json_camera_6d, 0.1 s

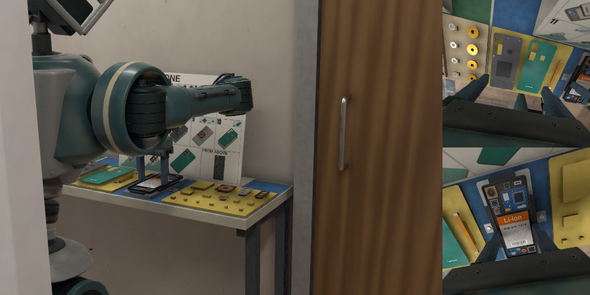R -187 85 1667, 1 97 25, 87 11 -48, 65. L -390 -27 1758, 1 97 25, 87 12 -47, 110. Base. Camera 527, -1 -97 -25
{"right": {"position": [-0.187, 0.085, 1.667], "rotation": [0.489, -0.220, 0.844, 0.872, 0.113, -0.476], "gripper": 0.065}, "left": {"position": [-0.390, -0.027, 1.758], "rotation": [0.488, -0.226, 0.843, 0.873, 0.117, -0.474], "gripper": 0.110}, "base": [0.000, 0.000, 0.000]}

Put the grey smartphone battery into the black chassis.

{"right": {"position": [-0.187, 0.083, 1.667], "rotation": [0.489, -0.221, 0.844, 0.872, 0.113, -0.476], "gripper": 0.077}, "left": {"position": [-0.389, -0.027, 1.757], "rotation": [0.488, -0.226, 0.843, 0.873, 0.117, -0.474], "gripper": 0.110}, "base": [0.000, 0.000, 0.000]}
